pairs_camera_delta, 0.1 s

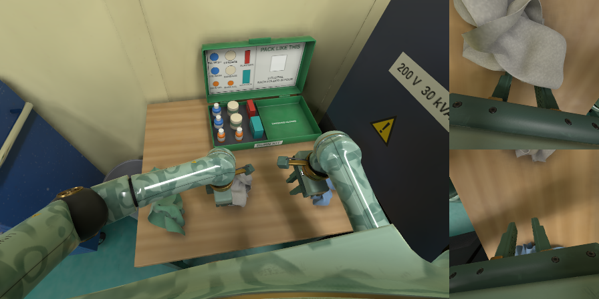R 202 109 606, -15 49 86, -14 -87 48, 26. L -6 155 668, 3 55 84, 14 83 -54, 37. Base. Head -11 56. Camera 660, 0 -56 -83

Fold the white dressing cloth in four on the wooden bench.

R: position x=+0 y=+0 z=+0 | L: position x=+0 y=+2 z=+4 rotation rx=-0.1 ry=+0.1 rz=+0.1 | base forward=+0 left=+0 turn_left=+0.0 | head pan=+0.1 tilt=+0.0
